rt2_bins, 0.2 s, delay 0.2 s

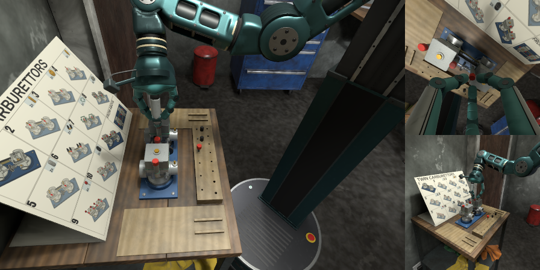R 434 -312 154, 1 0 -100, -58 -82 -1, 18, tips 0 -17 152, 15 9 152, -15 9 152. Base. Camera 657 40 520, -52 -46 -72, -72 69 8

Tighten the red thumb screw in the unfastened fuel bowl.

0 128 128 128 128 128 128 247 128 131 128 126 127 128 130 127 128 128 128 128
